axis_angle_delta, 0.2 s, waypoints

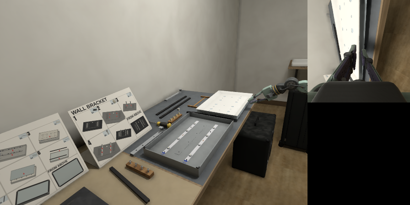R 855 74 67, 59 58 -56, -40 -40 -83, 13. Base. Camera -237 875 548, 94 -10 -34, -14 -99 -9

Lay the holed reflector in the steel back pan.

position: 1.7 1.7 -1.6; rotation: -0.72 -0.45 -0.52 0.4
base: 0.0 0.0 0.0
